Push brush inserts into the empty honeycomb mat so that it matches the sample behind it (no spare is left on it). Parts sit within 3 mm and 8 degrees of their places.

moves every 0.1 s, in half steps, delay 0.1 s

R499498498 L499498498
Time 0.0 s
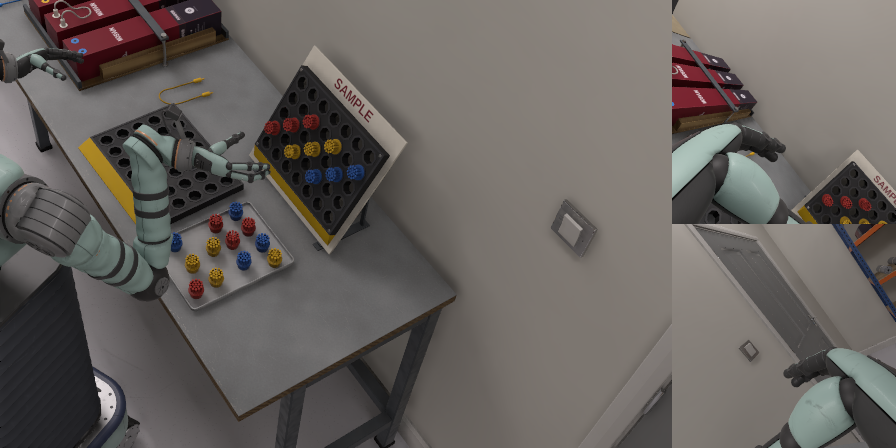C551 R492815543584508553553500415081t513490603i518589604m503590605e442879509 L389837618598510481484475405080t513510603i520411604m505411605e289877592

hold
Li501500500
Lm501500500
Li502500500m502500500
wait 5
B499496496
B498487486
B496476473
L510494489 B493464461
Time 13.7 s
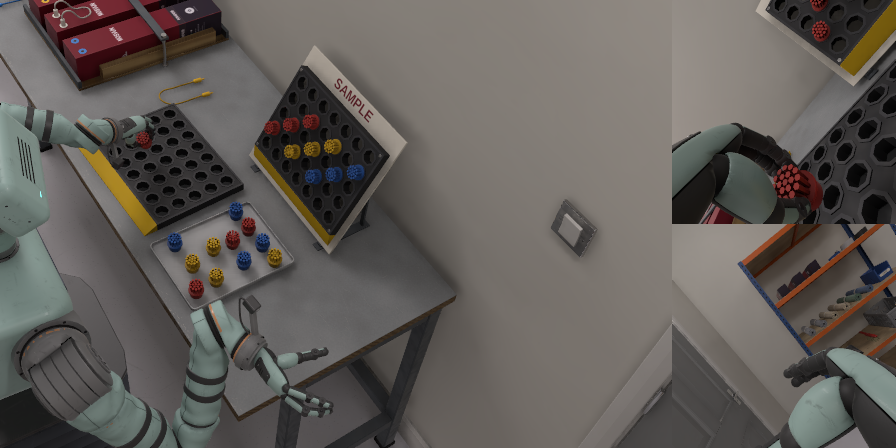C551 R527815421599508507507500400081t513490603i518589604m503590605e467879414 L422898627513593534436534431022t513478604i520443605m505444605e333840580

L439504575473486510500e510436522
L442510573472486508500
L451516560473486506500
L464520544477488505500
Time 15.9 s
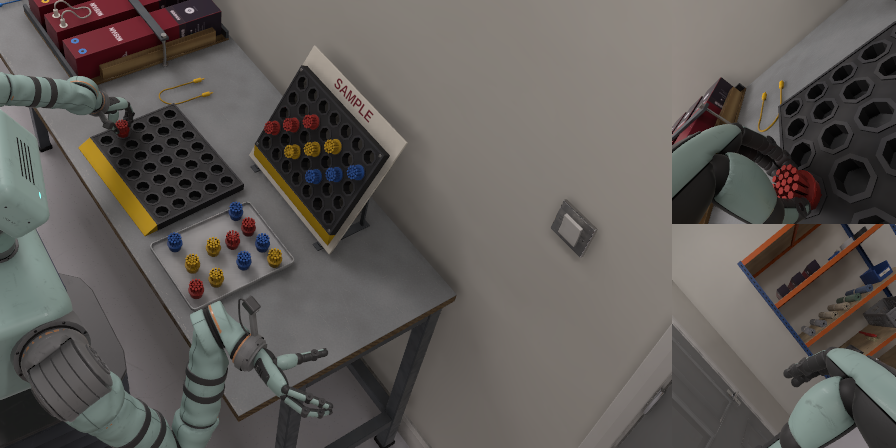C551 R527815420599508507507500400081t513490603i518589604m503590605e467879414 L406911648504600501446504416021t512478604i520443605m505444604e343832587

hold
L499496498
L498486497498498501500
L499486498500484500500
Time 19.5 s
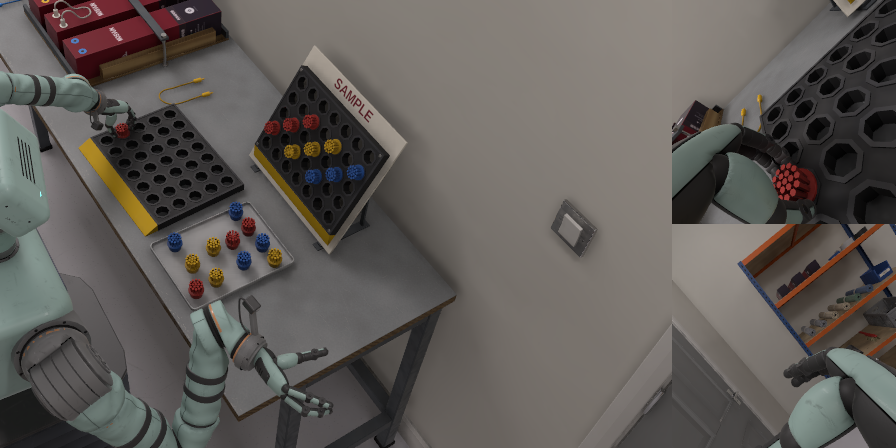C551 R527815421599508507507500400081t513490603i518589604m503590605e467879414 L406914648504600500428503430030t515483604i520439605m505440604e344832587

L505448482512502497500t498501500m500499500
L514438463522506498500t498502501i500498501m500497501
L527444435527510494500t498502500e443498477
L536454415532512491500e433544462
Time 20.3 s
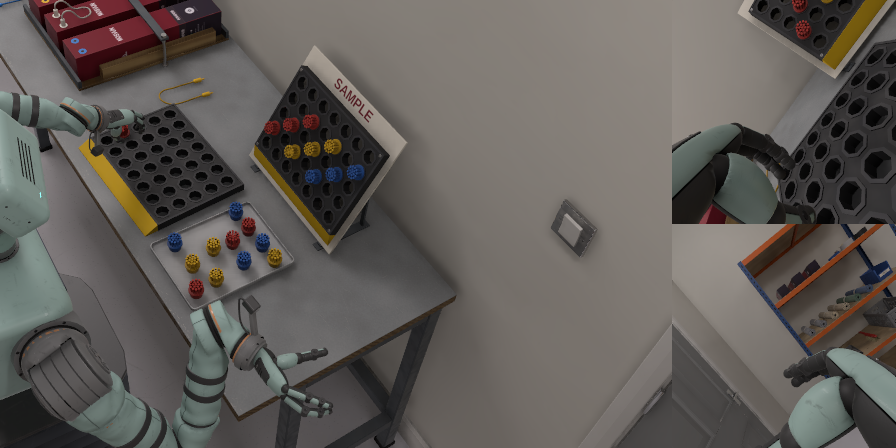C551 R527815421599508507507500400081t513490603i518589604m503590605e467879414 L417897626513594530423529444036t513485604i520436606m505436605e327836578

L548496398514512489500
L548498398507512488500
L548498398500512493500e517548475
L547498399495514496500e524536485
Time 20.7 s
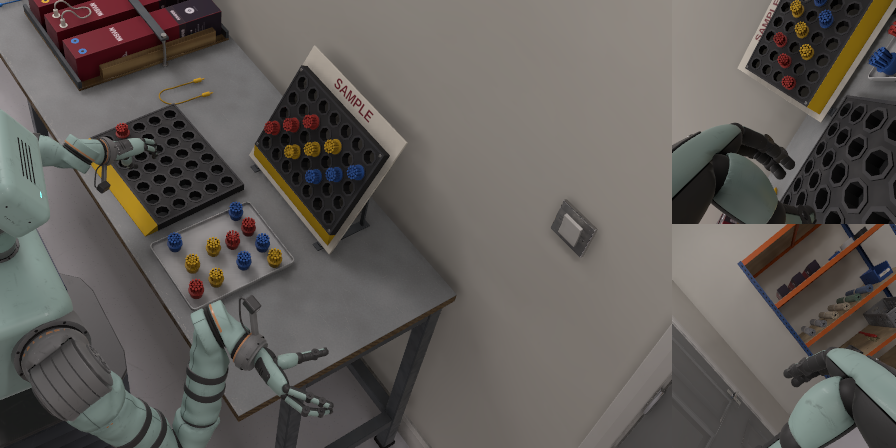C551 R528815421599508507507500400081t513490603i518589604m503590605e467879414 L428897604524589540421541454037t513485604i520436606m505436605e327854568

L548496400489514498500e531534489
L548498400485512502500e540534496
L548496400481512507500
L548496405479514511500
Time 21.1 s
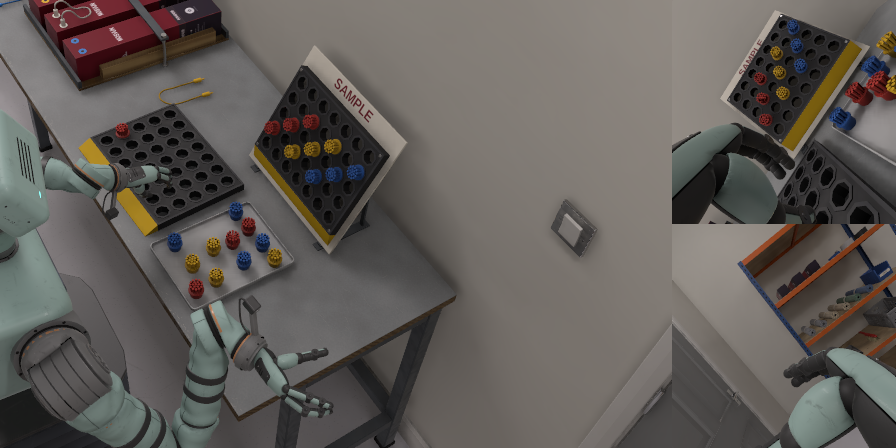C551 R527815421599508507507500400081t513490603i518589604m503590605e467879414 L439897582528591531418539458037t513486604i520436606m505436605e334862566

L541496424476510518500
L532496442475508523500
L528496444477508524500
L534498438481508522500
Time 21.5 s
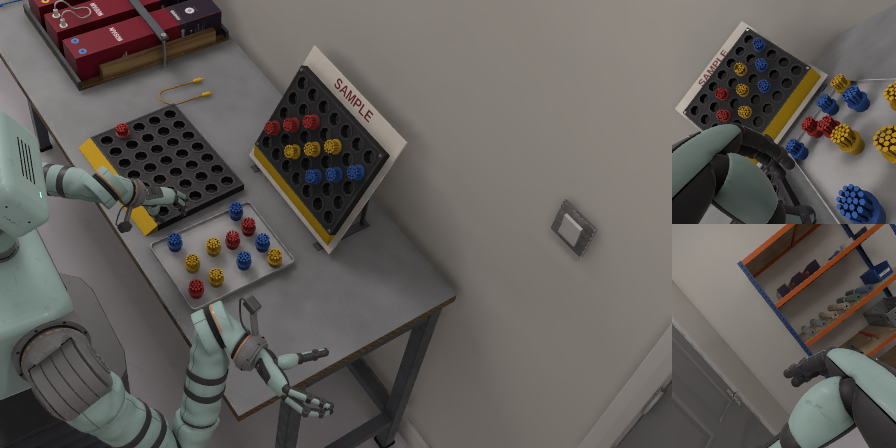C551 R528815421599508507507500400081t513490603i518589604m503590605e467879414 L448897565517598513411521460037t513486604i520436606m505436605e348868567

L536504430486508516500e576520492
L535508428492508510500
L527510445494506506500
L514510467498504504500
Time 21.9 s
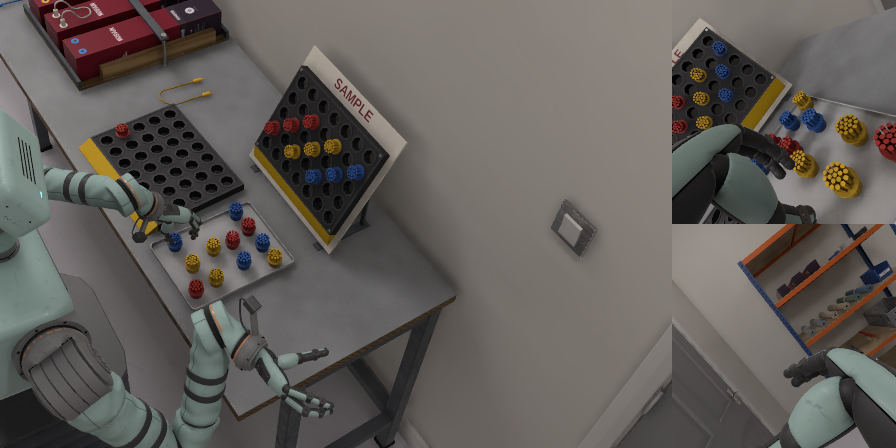C551 R528815421599508507507500400081t513490603i518589604m503590605e467879414 L456898550505600502407506464037t513486604i520436606m505436605e363873565

L503506486
hold
hold
hold
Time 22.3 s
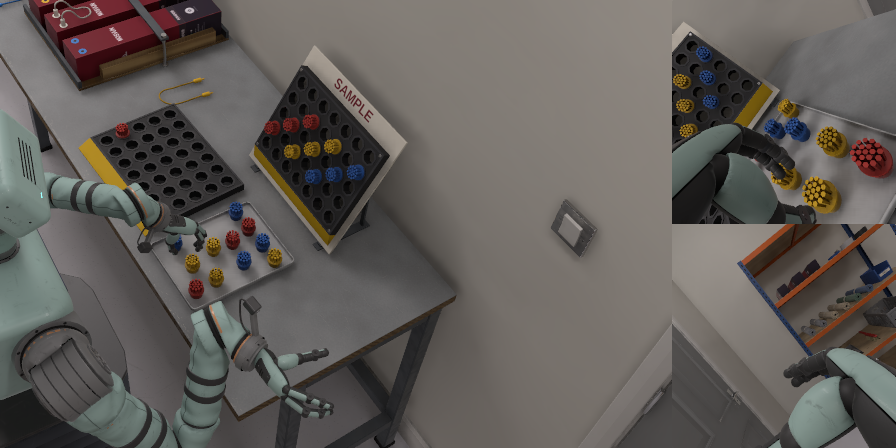C551 R528815421599508507507500400081t513490603i518589604m503590605e467879414 L458900546503600501406504465037t513486604i520436606m505436605e366874563

hold
hold
L507508503
L513522506
L513536506
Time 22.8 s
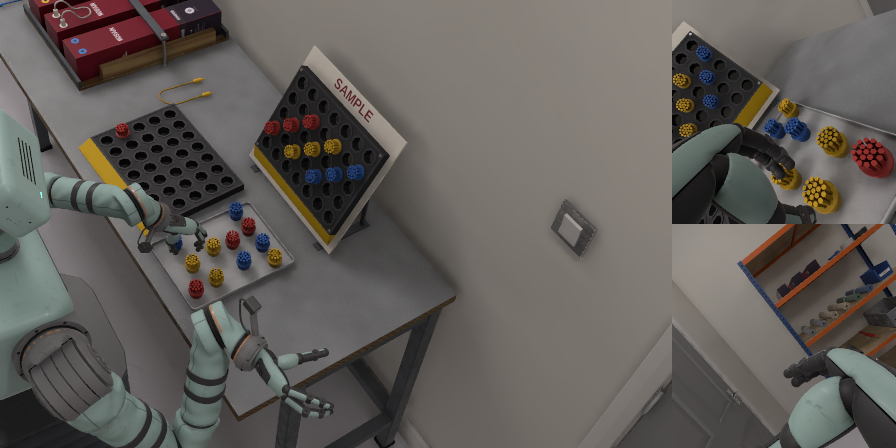C551 R528815421599508507507500400081t513490603i518589604m503590605e467879414 L458901546503600501406504465037t513486604i520436606m505436605e367874563

L510544505
L505542504
L500534500t500497500i500503500m500503500
L499522498t500495500i500506500m500505500
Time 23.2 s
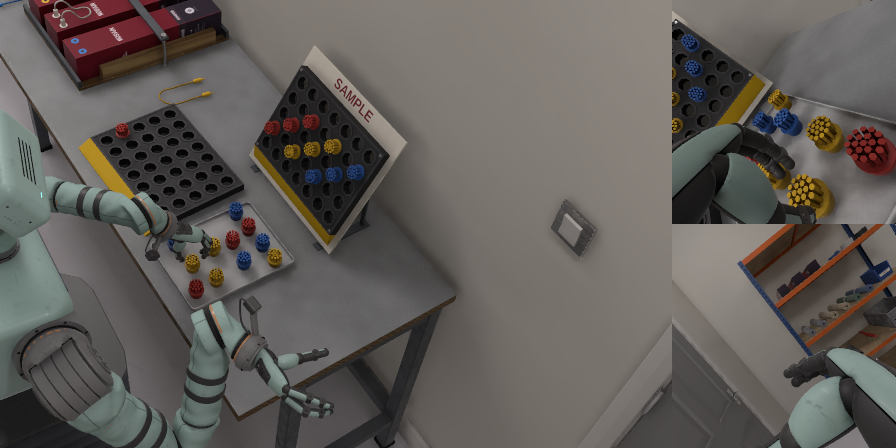C551 R528815421599508507507500400081t513490603i518589604m503590605e467879414 L461910547503600501406504465037t513486604i520436606m505436605e367875562

L499510498m500505500
L497504499t500496500i500506500m500505500
Lt500496500i500506500m500505500
Li500506500m500505500
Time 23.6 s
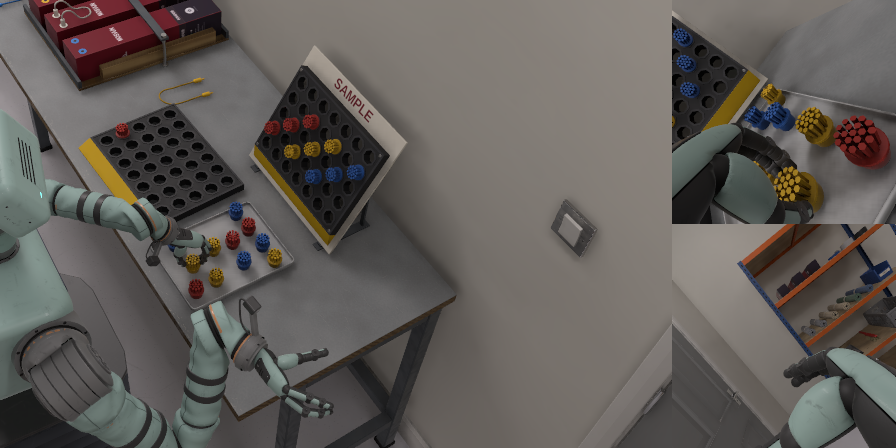C551 R528815421599508507507500400081t513490603i518589604m503590605e467879414 L461914547503600501406504465026t513481604i520442606m505442605e366876561

Lt500498499i500502499m500501499
L500494500t501491498i500504498m500503498
L500482500t501484496i499506498m500505498
L497468502499500498500t501483496i499507498m500506498
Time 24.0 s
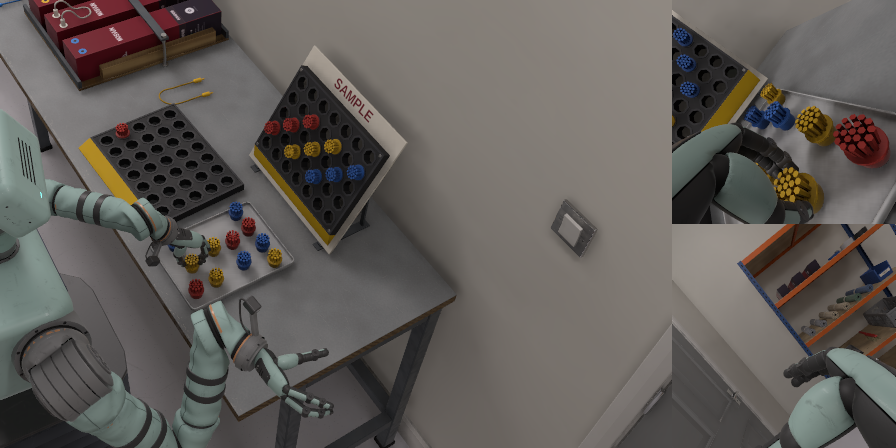C551 R528815421599508507507500400081t513490603i518589604m503590605e467879414 L461914547503600501406504465024t513481604i520445605m505444605e366876561

L490452514504496491500i499508498m500507498
L481440529510488482500i499509497m499508497
L470442553517484478500
L458454572520482475500e433478517
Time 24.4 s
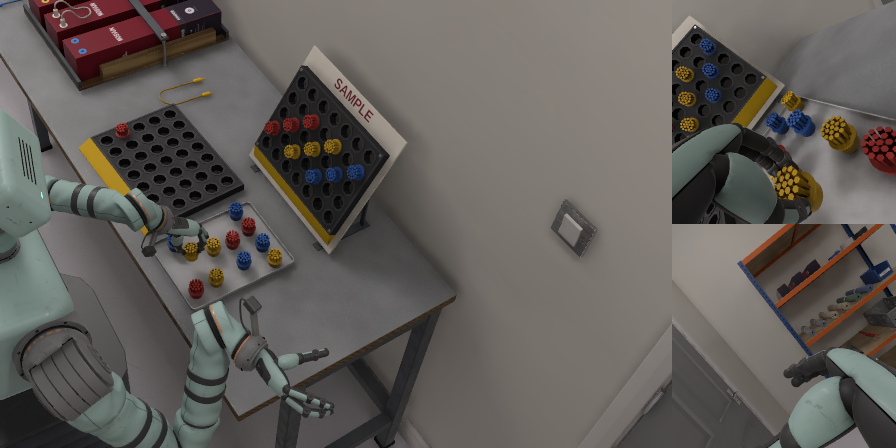C551 R528815421599508507507500400081t513490603i518589604m503590605e467879414 L459904551510599505408511462022t513479604i520445605m505444605e363875562

L452468585520480475500e424474515
L451480593521480477500e424474508
L450492596521478482500e433476503
L450498596520478487500
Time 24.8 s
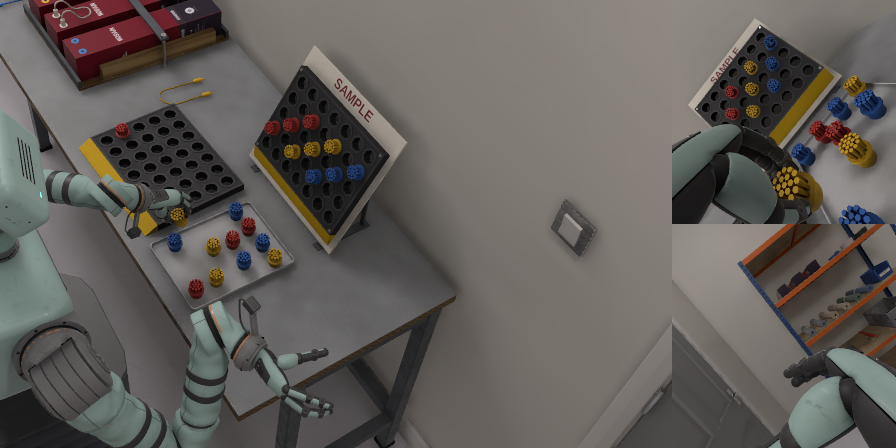C551 R527815421599508507507500400081t513490603i518589604m503590605e467879414 L450897569526594521418533452022t513479604i520445605m505444605e347870565

L452498595515478493500
L453498597506478498500
L454498598498480504500e477462524
L452498600489480509500e486450537
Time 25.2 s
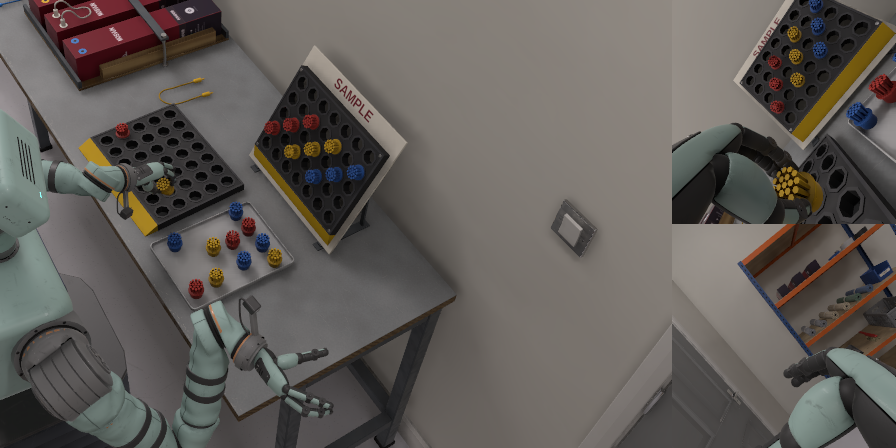C551 R528815421599508507507500400081t513490603i518589604m503590605e467879414 L440897591527590534429542444022t513479604i520445605m505444605e337865566

L453500601483478514500e494448539
L457504599478478514500e503448541
L458508594474480514500
L459516588473482513500
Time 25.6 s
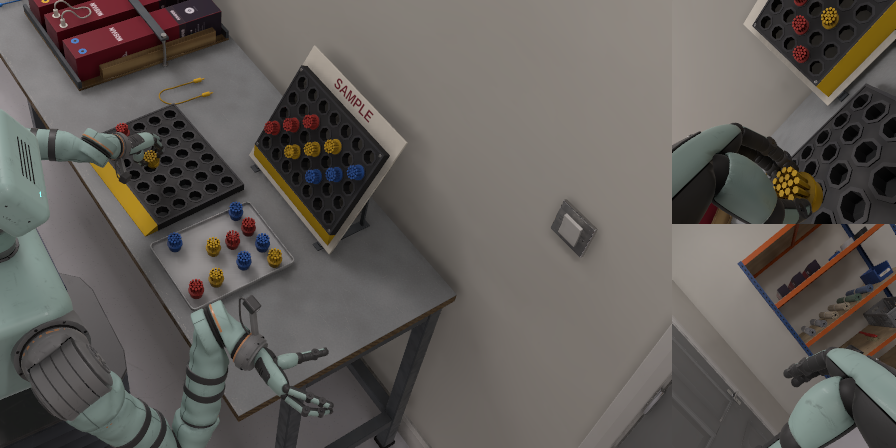C551 R528815421599508507507500400081t513490603i518589604m503590605e467879414 L429898613514596526436529429022t513479604i520445605m505444605e335853574

L466524574473484510500t502484496i498508498m500507498
L477532553477486508500
L487530527483490506500
L495522508490494504500
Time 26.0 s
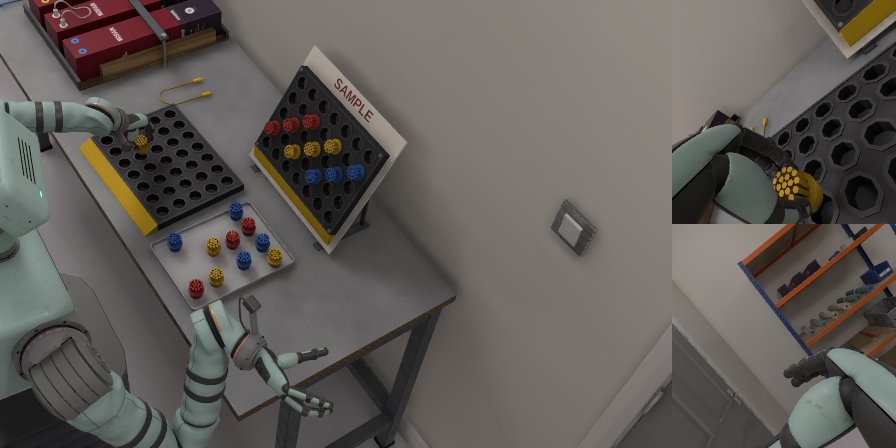C551 R527815421599508507507500400081t513490603i518589604m503590605e467879414 L422905629504600507444508418022t513479604i520445605m505444605e339846580

L499510498497498502500
hold
L498496497
hold
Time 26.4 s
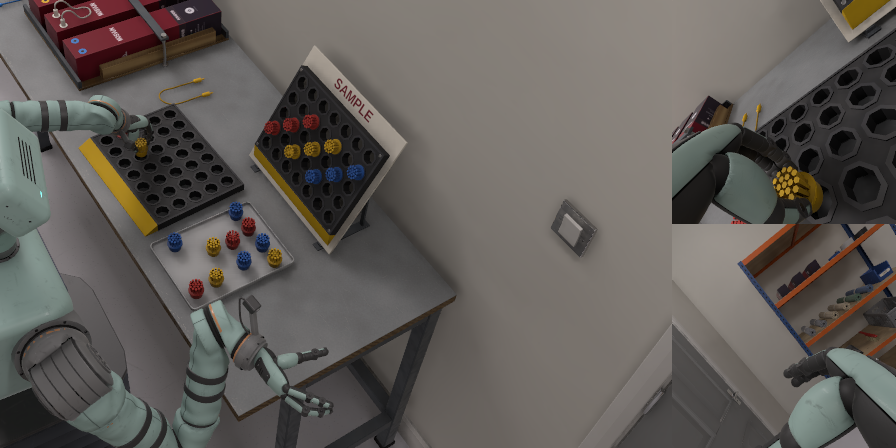C551 R527815421599508507507500400081t513490603i518589604m503590605e467879414 L421908630502600502446503416022t513479604i519444605m505444605e341847581

hold
L500498496501500502500
L499500491
L497504492
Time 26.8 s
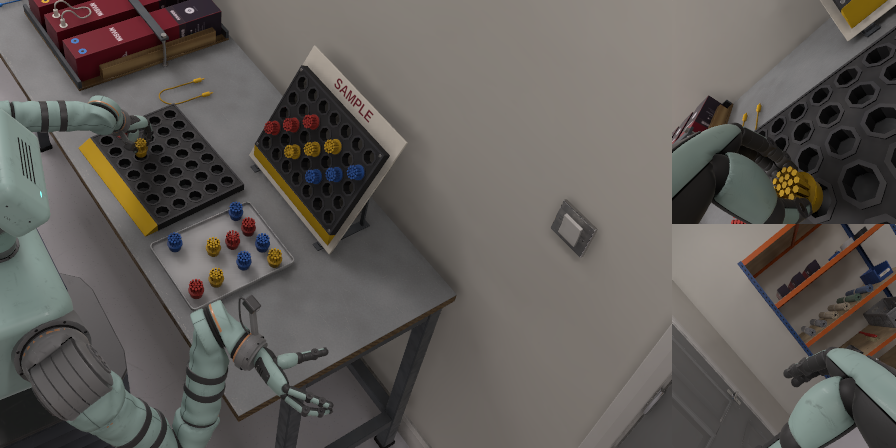C551 R527815421599508507507500400081t513490603i518589604m503590605e467879414 L421908630502600502446503416022t513479604i519444605m505444605e341847581

L500508496
L501514497
L499518498
L499510498
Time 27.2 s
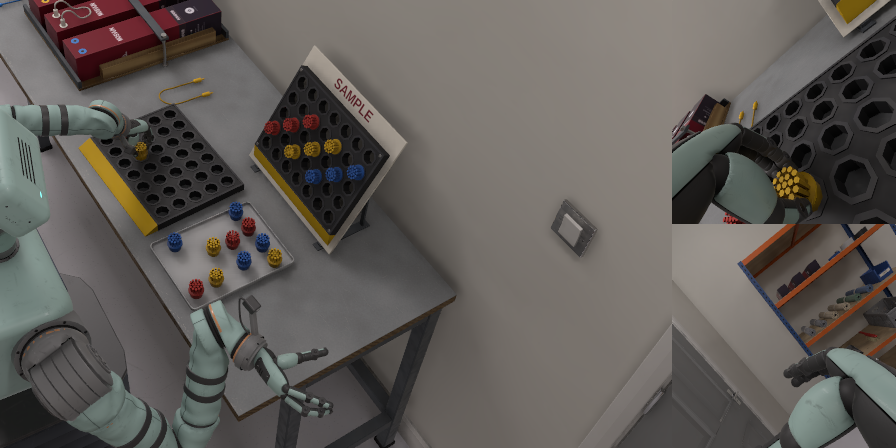C551 R527815421599508507507500400081t513490603i518589604m503590605e467879414 L421911629502600503446503416022t513479604i519445605m505445605e341849580

hold
hold
hold
L497494499
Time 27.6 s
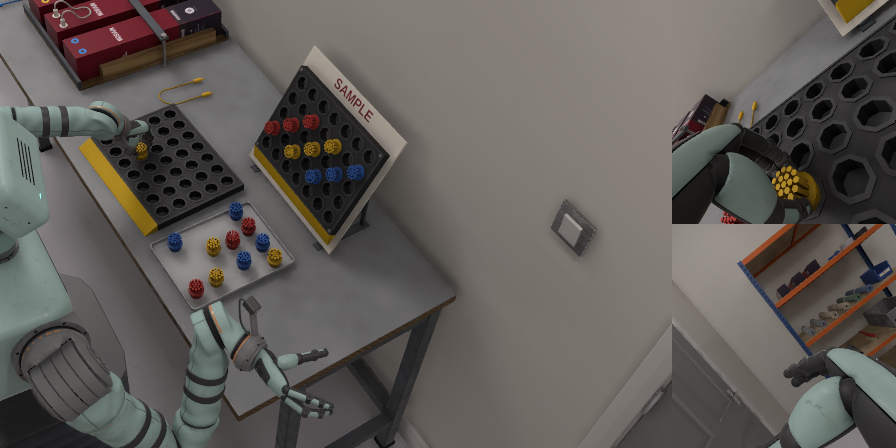C551 R527815420599508507507500400081t513490603i518589604m503590605e467879414 L421912629502600503446503416022t513479604i519445605m505445605e342849580

L497486499500498500500
L499486498500486500500
L499490498500476500500
L498502497500480500500
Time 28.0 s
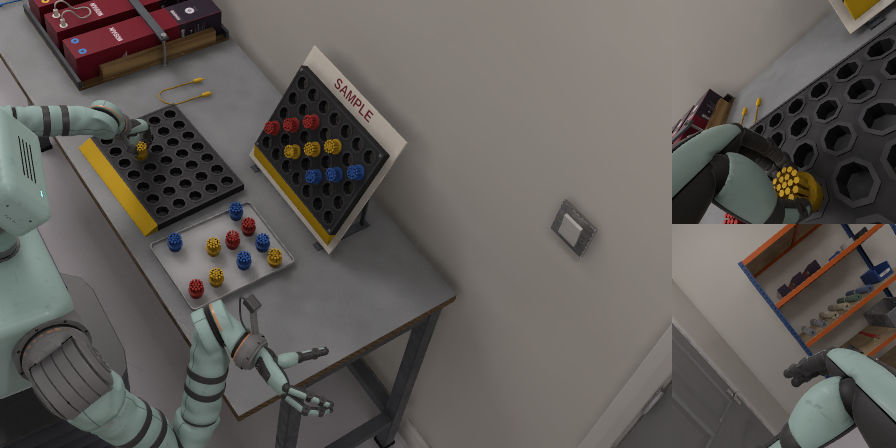C551 R528815421599508507507500400081t513490603i518589604m503590605e467879414 L421911630501600502452503412022t513479604i519445605m505444605e342850580

L500512496
L501510497
hold
hold
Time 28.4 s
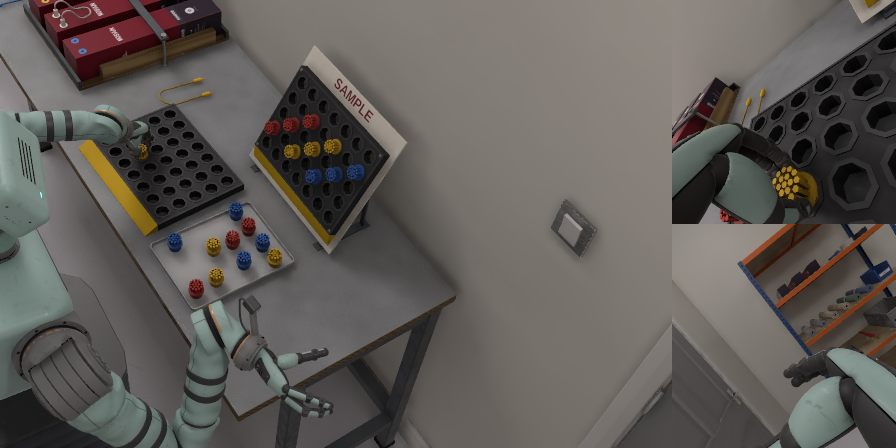C551 R528815421599508507507500400081t513490603i518589604m503590605e467879414 L421913629501600502457502410022t513479604i519445605m505444605e343852578

hold
L498486497501504502500t501481494i499510497m500508497
L498480497501508502500t502475491i499513496m500511495
L499486498500520500500t502474491i498514496m500512495
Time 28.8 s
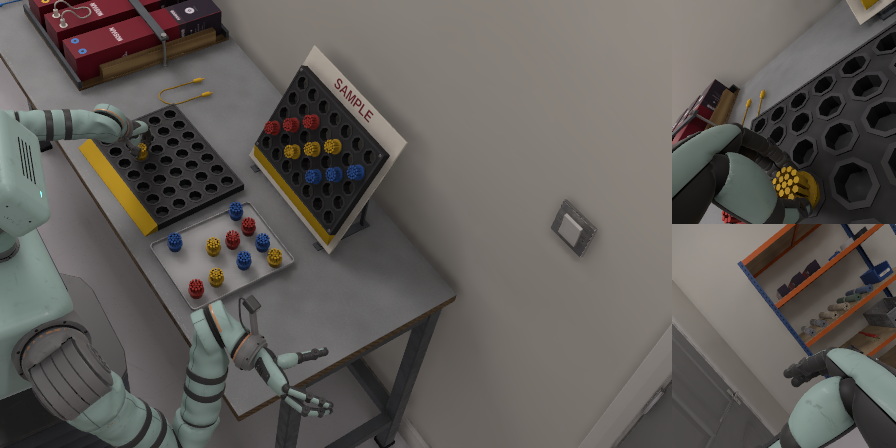C551 R527815421599508507507500400081t513490603i518589604m503590605e467879414 L421911629500600503455503411022t513479604i520445605m505444605e343852579

L499492498500532500500t502474490i498515495m500513495
L499496498500538500500
L499498498499538498500t502473490
L499504498499528498500
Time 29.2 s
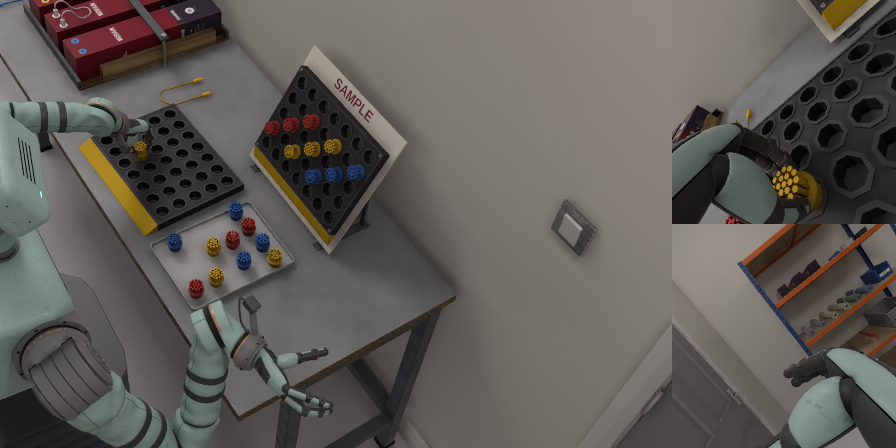C551 R527815421599508507507500400081t513490603i518589604m503590605e467879414 L421911629501600502435502424021t512478604i520445605m505444605e341847581

L498512497500518500500
L498522497
L499532498
L496536498
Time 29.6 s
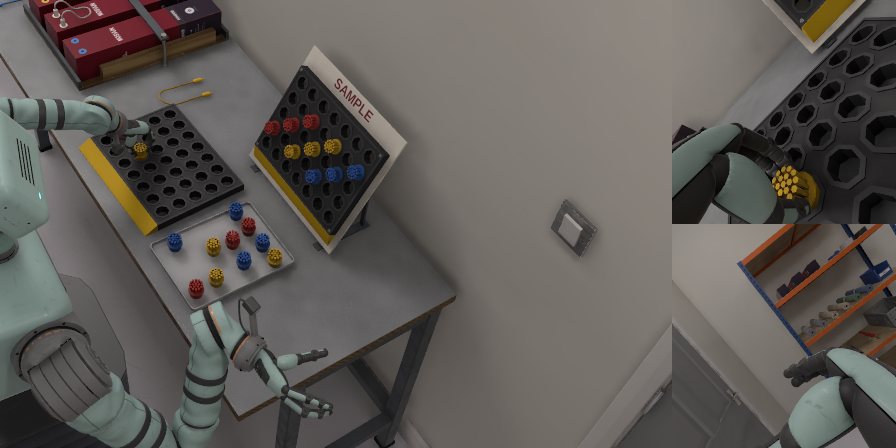C551 R527815420599508507507500400081t513490603i518589604m503590605e467879414 L421912629502600503427503432021t512478604i520445605m505445605e341845582

L496540498
L497538499
L497528499t503480494i498511497m500510497
L497512499t501493498i499504499m500503499
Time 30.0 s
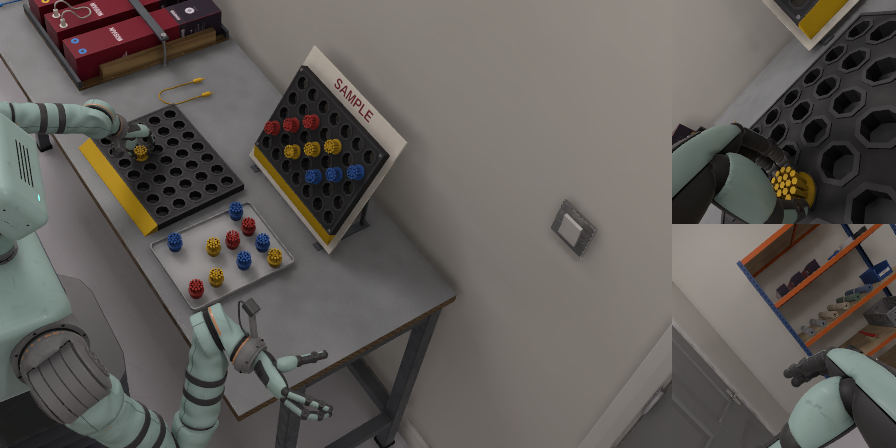C551 R527815420599508507507500400081t513490603i518589604m503590605e467879414 L421915629502600503427504432021t511478604i520445605m505445605e342847581

L497498499498500501500t501500500i500499500m500499500
L497494499t500501500i500499500m500499500
Lt500501500i500498500m500499500
Lt500501500i500498500m500498500
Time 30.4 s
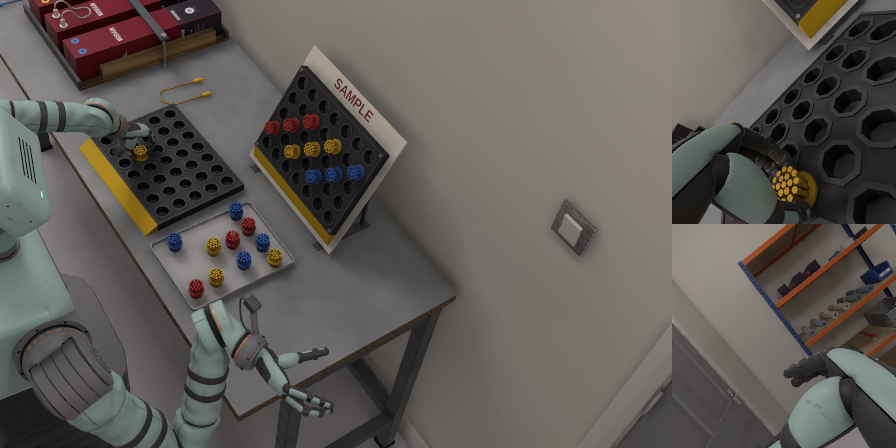C551 R528815421599508507507500400081t513490603i518589604m503590605e467879414 L421914630501600502427503432025t512481604i520444605m505443605e341846581

Lt500504500i500495500m500495500
hold
Lt501502500
L499490498
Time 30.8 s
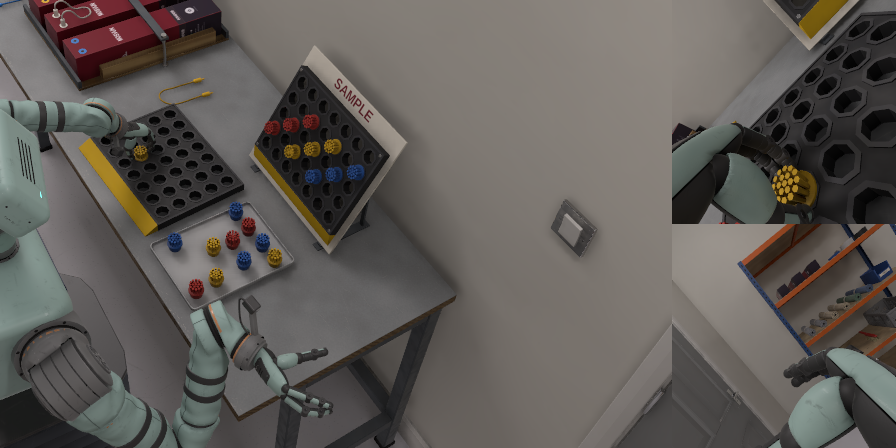C551 R527815421599508507507500400081t513490603i518589604m503590605e467879414 L421914629502600502427503432033t512484604i520439605m505439605e341846581

L499476498
L502458489506502498500
L505442475516504495500
L512440452522508490500t500501501i500498500m500498501
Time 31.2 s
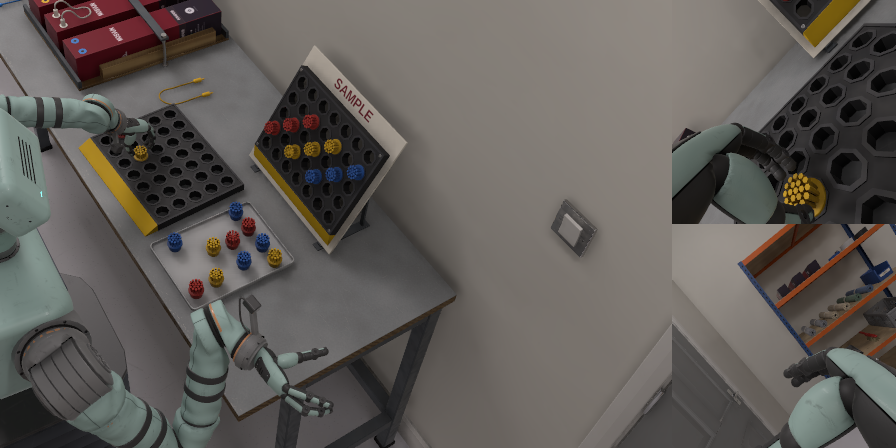C551 R528815421599508507507500400081t513490603i518589604m503590605e467879414 L421908628502600506426506433033t512484604i520438605m505438605e339843582

L524446426529510489500
L531458407529512486500t500501500i500498500m500498500
L532472399528512484500
L534484397522512486500
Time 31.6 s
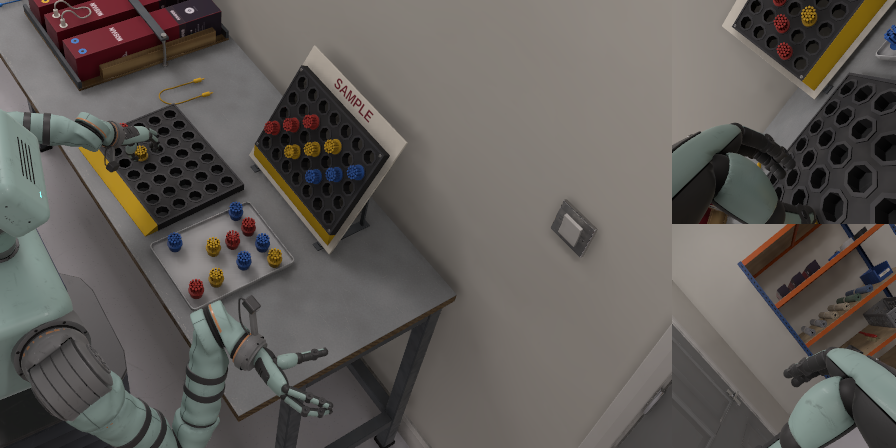C551 R527815421599508507507500400081t513490603i518589604m503590605e467879414 L427898612512596525423525442036t512485605i520436606m505436605e332847576

L536490396513512487500e501558457
L537494398503512493500e513544473
L535498399488512503500e527530490
L532498413476512511500e539516508
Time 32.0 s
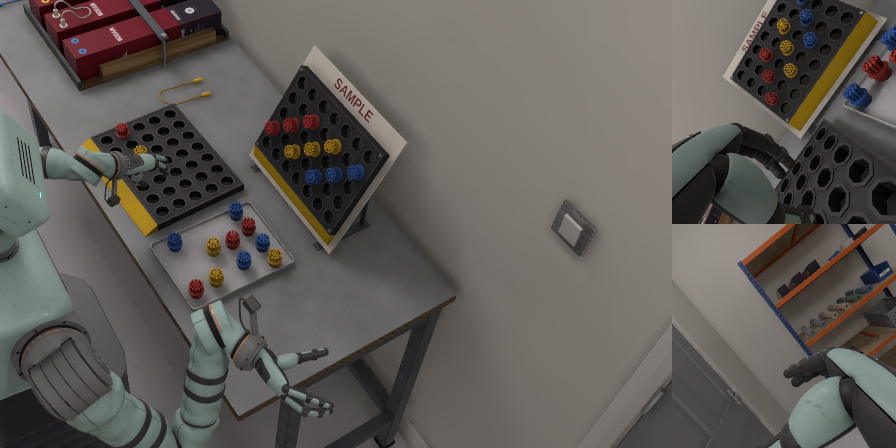C551 R527815421599508507507500400081t513490603i518589604m503590605e467879414 L435897591521593530420534451037t512485604i520436606m505436605e332860567

L526498436470508517500e545502521
L523498447472508520500
L524498442477508520500
L523502433481508515500
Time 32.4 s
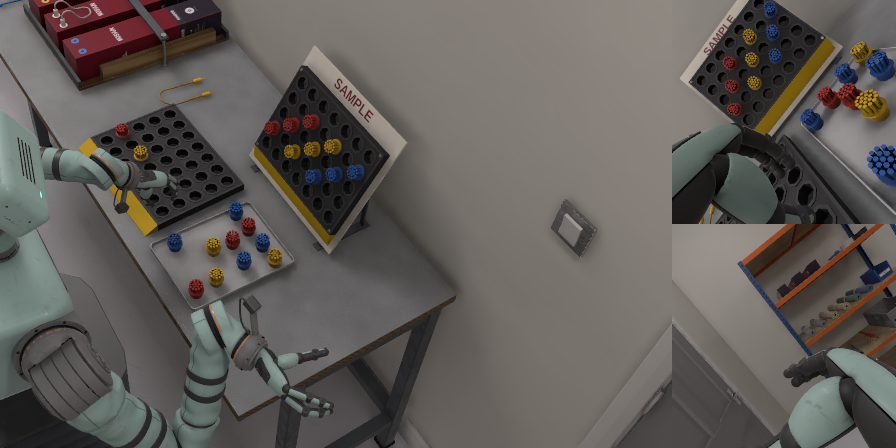C551 R528815421599508507507500400081t513490603i518589604m503590605e467879414 L441897576510599510414514451037t512485604i520436606m505436605e341862570

L526504429488508510500
L523508440494508506500
L513512461497506502500
L504508481
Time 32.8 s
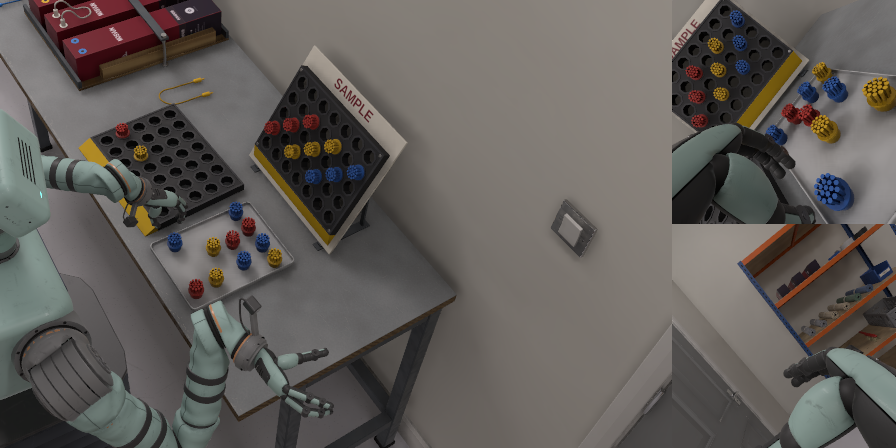C551 R528815421599508507507500400081t513490603i518589604m503590605e467879414 L446899562503600502411504455037t512485604i520436606m505436605e352867569

L500502493
hold
hold
hold
L504510502
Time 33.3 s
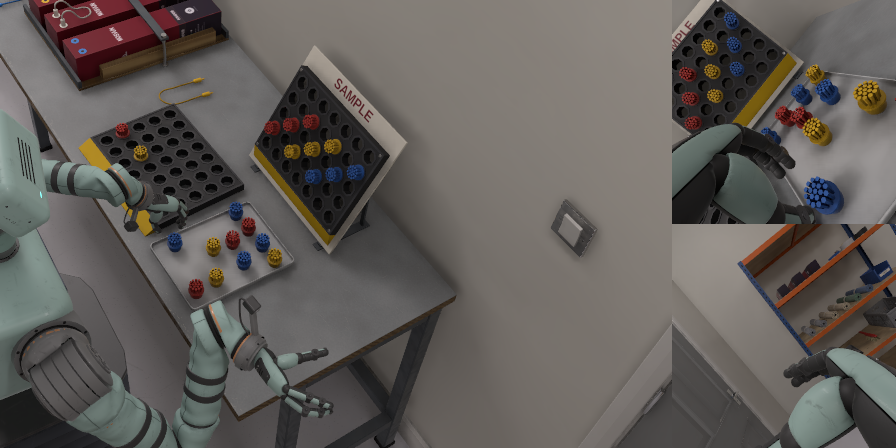C551 R528815421599508507507500400081t513490603i518589604m503590605e467879414 L447900561503600502410504456037t512485604i520436606m505436605e353868568

L510522505
L510534505500502500500
L507544503
L504542502
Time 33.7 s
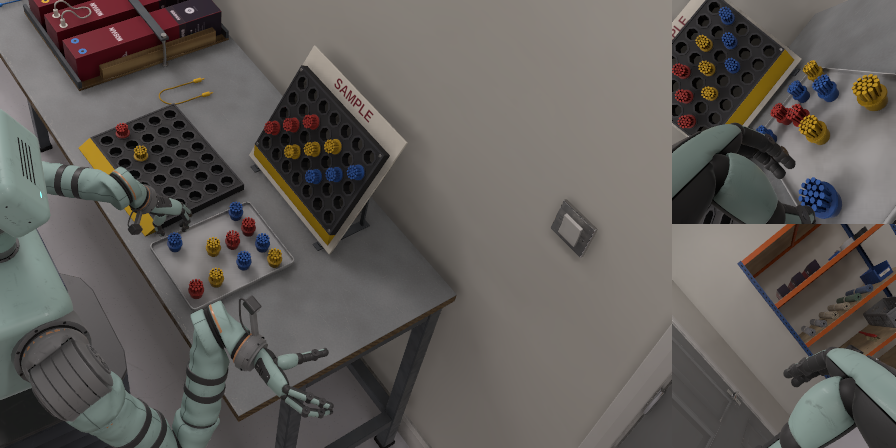C551 R528815421599508507507500400081t513490603i518589604m503590605e467879414 L448905562503600501410503456037t512485604i520436606m505436605e354869567

L500532500500500500500t500497500i500503500m500502500
L499520498t500495500i500506500m500505500
L499510498
L499504498t500495500i500506500m500505500
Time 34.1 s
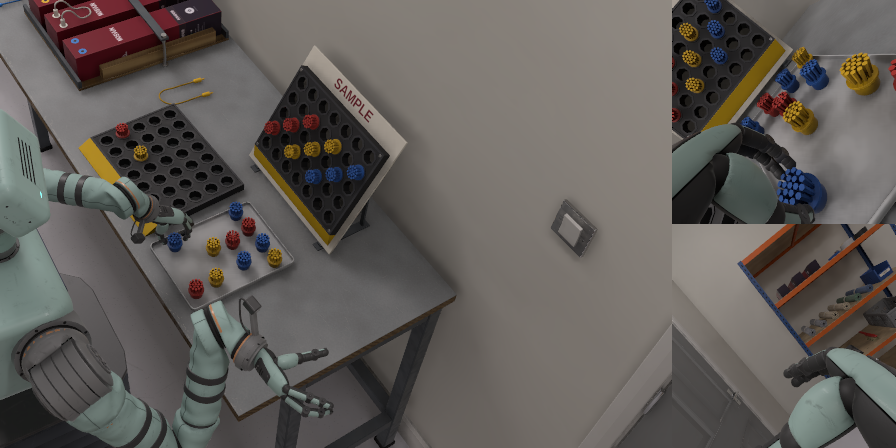C551 R528815421599508507507500400081t513490603i518589604m503590605e467879414 L449913562503600501410503457032t512483604i520439606m505438605e353871565

Lt500496500i500506500m500505500
Lt500501500i500501500m500505500
Lt501500500i499502499m500499500
L497494499t501492498i499505498m500501499
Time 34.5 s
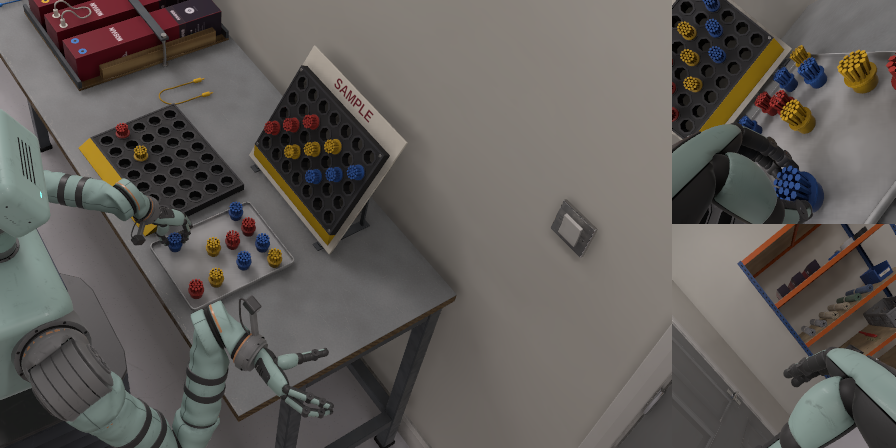C551 R528815421599508507507500400081t513490603i518589604m503590605e467879414 L449914562503600501410503457025t512481605i521443606m505443605e353871565

L497484499t501485496i499507498m500504498
L498470501t502482495i499509498m500507497
L496452509506494494500t502486497i499508499m500506499
L491440523511488488500i499508498m500506498
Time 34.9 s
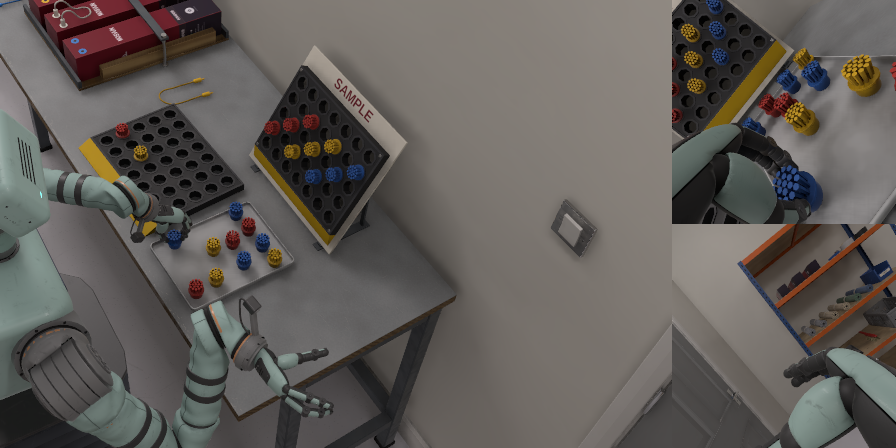C551 R528815421599508507507500400081t513490603i518589604m503590605e467879414 L449911562503600501410503457023t512479604i520444605m506443605e353871566

L481440545515484483500t502486497i498509498e470484509
L475448568519480481500t502484496i498509497m499507497e460478511
L470464583520478483500m499506498
L468480592519478485500
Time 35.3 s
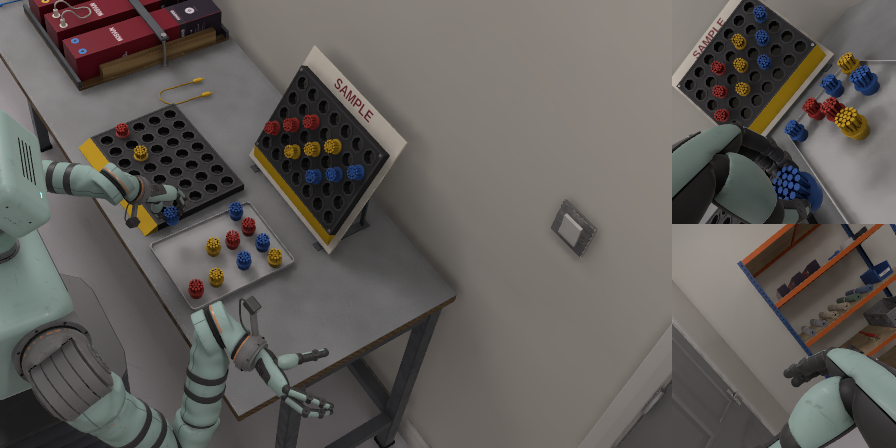C551 R528815421599508507507500400081t513490603i518589604m503590605e467879414 L446899572514598513417518448022t512479604i520444606m506444605e347868567

L469492596507478496500
L472500597493480504500
L473508595485480510500e503464534
L474518593480478513500e513464535
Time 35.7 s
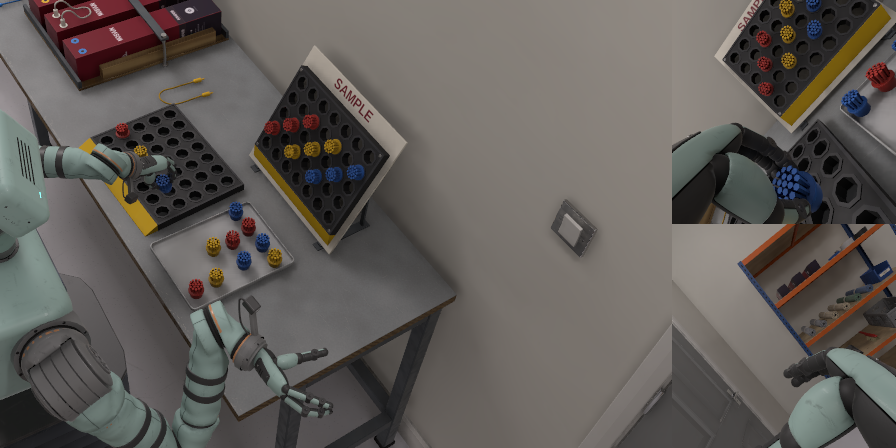C551 R527815421599508507507500400081t513490603i518589604m503590605e467879414 L439897594515597520427524436022t512479604i520444605m505444605e341863570

L479528575480480513500
L485536550483486511500
L492532524488490508500
L497520507493494504500
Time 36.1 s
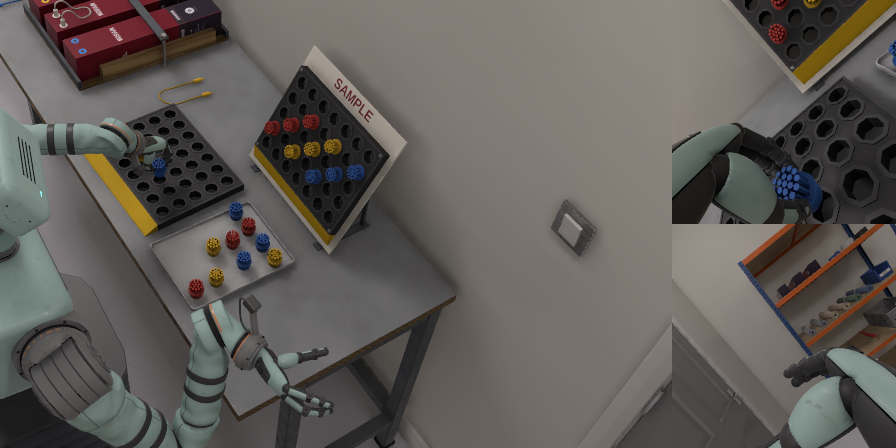C551 R528815421599508507507500400081t513490603i518589604m503590605e467879414 L435904610504600506435507424022t512479604i520444605m505444605e344857575

L497508499497496502500
L499500498
hold
hold
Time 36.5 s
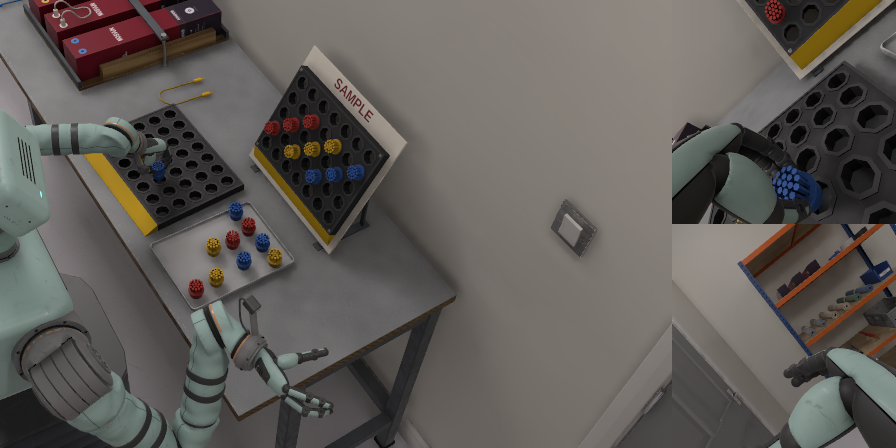C551 R527815421599508507507500400081t513490603i518589604m503590605e467879414 L434907611502600502438503422022t512479604i520444605m505444605e346858575

L501504497499498498500
L502512496499494498500
L502520496
L501522497
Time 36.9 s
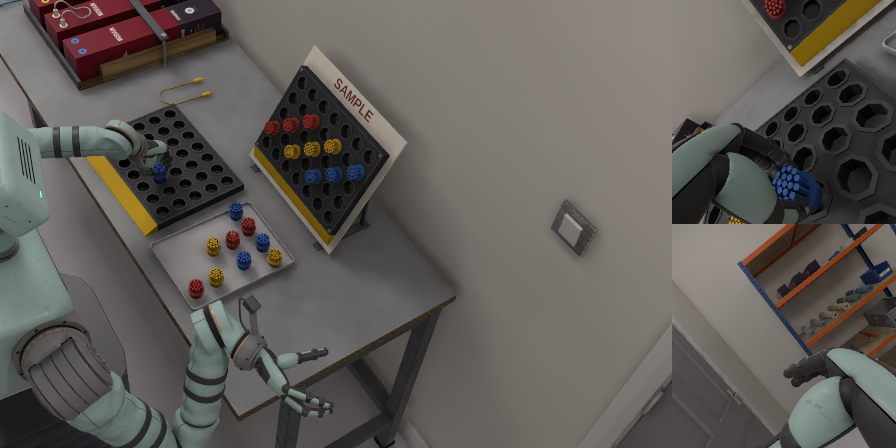C551 R527815421599508507507500400081t513490603i518589604m503590605e467879414 L435910611503600502440503420022t512479604i520444605m505444605e347860574

L499514498
L498506497
hold
hold
